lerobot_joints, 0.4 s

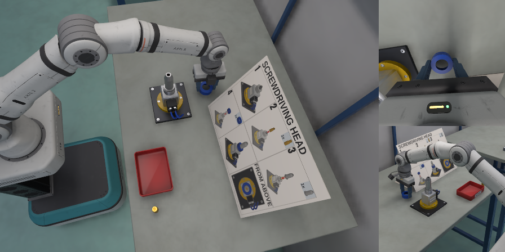R joints -4 54 61 0 66 -80, 754 44 28, -1 -1 -100, 99 -11 -1, 53. Torso joints 401. Camera 525 -422 806, 14 38 -92, 96 -26 4
{"j1.pos": -3.7, "j2.pos": 54.3, "j3.pos": 60.7, "j4.pos": -0.4, "j5.pos": 65.7, "j6.pos": -80.1, "grip.pos": 48, "t1.pos": 401.5}

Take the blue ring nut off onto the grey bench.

{"j1.pos": -3.7, "j2.pos": 54.5, "j3.pos": 61.7, "j4.pos": -0.2, "j5.pos": 64.1, "j6.pos": -80.1, "grip.pos": 60, "t1.pos": 401.5}
